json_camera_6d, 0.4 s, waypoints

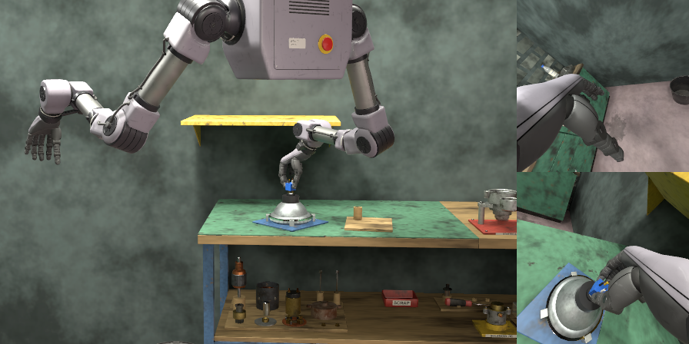R 111 43 2352, -1 99 16, -73 -12 67, 19, tips 17 28 124, 22 63 125, 5 61 125, -12 43 56, -28 40 51. L -613 -40 2001, 0 99 15, 57 12 -81, 96, tips 15 12 123, 26 -105 124, 5 -106 125, -16 -106 122, -40 -102 103. Base. Camera 530, 0 -99 -15
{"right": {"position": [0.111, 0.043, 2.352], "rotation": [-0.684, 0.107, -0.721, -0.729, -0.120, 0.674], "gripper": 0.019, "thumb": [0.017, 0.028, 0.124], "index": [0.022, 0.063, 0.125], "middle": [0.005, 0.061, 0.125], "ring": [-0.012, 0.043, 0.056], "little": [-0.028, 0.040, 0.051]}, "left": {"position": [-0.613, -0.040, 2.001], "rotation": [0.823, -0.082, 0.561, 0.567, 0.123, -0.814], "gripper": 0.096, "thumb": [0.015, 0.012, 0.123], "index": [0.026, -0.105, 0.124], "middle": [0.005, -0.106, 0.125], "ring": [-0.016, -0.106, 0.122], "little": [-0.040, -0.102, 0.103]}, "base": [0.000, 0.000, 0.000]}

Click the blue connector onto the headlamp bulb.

{"right": {"position": [0.111, 0.047, 2.353], "rotation": [-0.685, 0.106, -0.721, -0.728, -0.120, 0.675], "gripper": 0.004, "thumb": [0.024, 0.077, 0.095], "index": [0.020, 0.036, 0.113], "middle": [0.005, 0.036, 0.110], "ring": [-0.012, 0.043, 0.056], "little": [-0.028, 0.040, 0.051]}, "left": {"position": [-0.613, -0.040, 2.001], "rotation": [0.824, -0.082, 0.561, 0.567, 0.122, -0.814], "gripper": 0.096, "thumb": [0.015, 0.012, 0.123], "index": [0.026, -0.105, 0.124], "middle": [0.005, -0.106, 0.125], "ring": [-0.016, -0.106, 0.122], "little": [-0.040, -0.102, 0.103]}, "base": [0.000, 0.000, 0.000]}
